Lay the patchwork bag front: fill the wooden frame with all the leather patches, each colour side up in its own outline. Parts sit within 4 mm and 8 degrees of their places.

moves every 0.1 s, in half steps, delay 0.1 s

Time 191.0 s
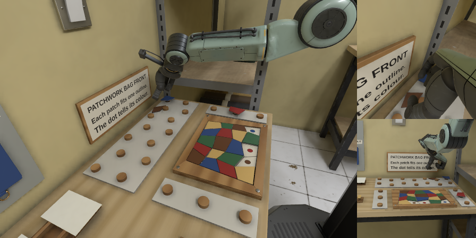C532 R478581430460592505507498600027t522524629i522587630m508552590r487548580e583514371

R499520502498482499500t499500502i500498500m500500499r500500499
R499518502501482498500t500499500i500500501m499500500r500499500
R499520502501482498500t500499500i500500501m500500501r500500501
R497520500500480500500t500502499i500498499m500500499r500500499
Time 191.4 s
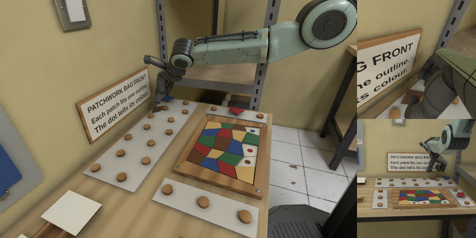C532 R477586430462592498491498600027t522523629i522587631m508552590r487548580e584514372

R497518500498480499500t500500499i500500499m501500500r500501500
R499518502500482497500t500501499
R499518502501484498500r500500501
R499516502500484500500
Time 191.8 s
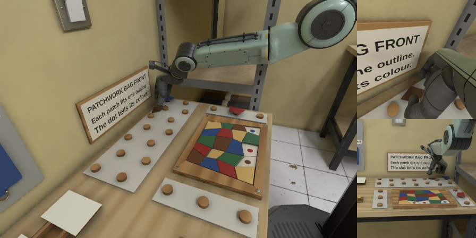C532 R477591430463593493477498597026t522525628i522587630m508552590r487549580e585514374

R499510502500488500500
R499504502500494500500
hold
hold
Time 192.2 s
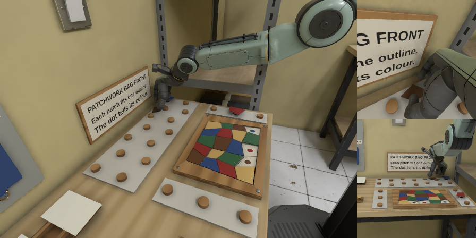C532 R477592430464593491473498596026t522525628i522587630m508552590r487548580e585514375

hold
R500510497
R498520496500502503500
R498522496
R498518496
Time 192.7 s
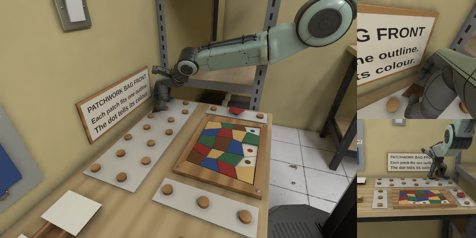C532 R476594430463592492473498596026t522525628i522587630m508552590r487548580e584513375

R498514499499500502500
R500512500
R502510501
R500506500
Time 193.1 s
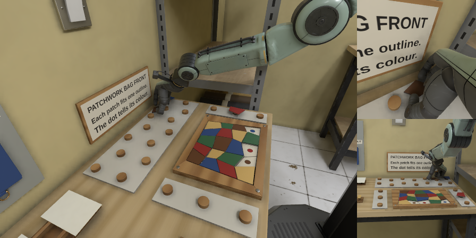C532 R476598429462592491473498596026t522525628i522587630m508552590r487548580e582512376

hold
R500500500
Rt500501500i500499500
Rt500505500i500496500
hold
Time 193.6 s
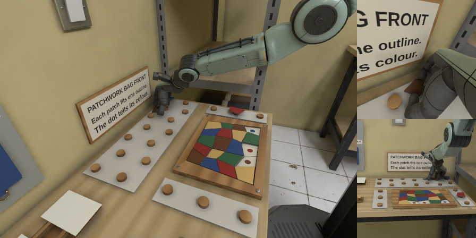C532 R476598429462592491473498596025t522526628i522586630m508552590r487548580e582512376

Ri500496500
Rt500502500i500496500
Rt500499500i500499500r500500499
Rt501502499i501496499m500500497r500500497
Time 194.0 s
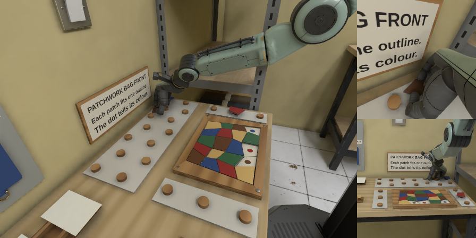C532 R476598429462592491473498596020t522528629i523582630m508552589r487548580e582512376

Rt501506498i501494497m500499496r500500496
Rr500500496
R500494500t500508498i501492498m500500496r500500497
R500486500m500500496r500500497
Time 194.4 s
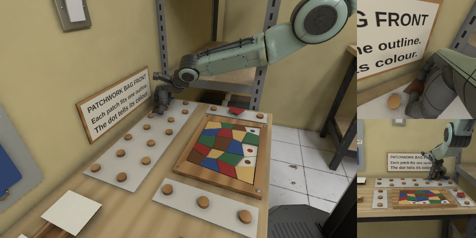C532 R476598429462592491473498596019t522529629i523582630m508552585r487549575e582512376

R500474500m500500496r500500497
R500468500i501492497m500500496r500501497
R500480500m500500496r500501497
R500494500
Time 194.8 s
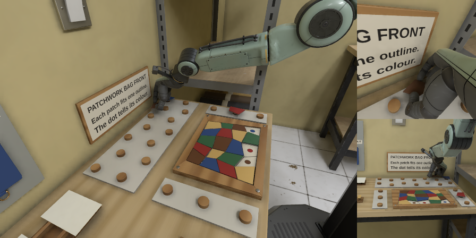C532 R476592429462592491474498596019t522529629i523582631m508552579r487549571e585514375

Rm500501497r500501497
hold
R501498498
R506494492500494500500m500501499r500502499
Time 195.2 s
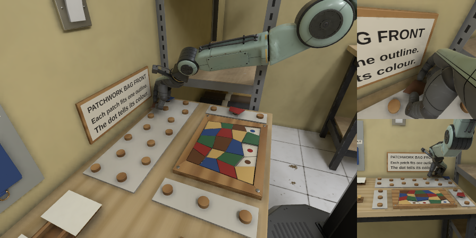C532 R476592429462592491474498596020t522529629i523582631m508553577r487550568e585514375

R515492484500484500500
R525492474500472500500
R534494466500464500500
R536496462500460500500
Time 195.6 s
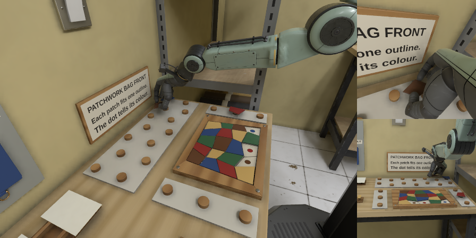C532 R481591424465592485456498590020t522529629i523582631m508554576r487552568e594519372

R535498461499458502500
R535498461499458502500
R535498461499458502500
R537498458498456499500
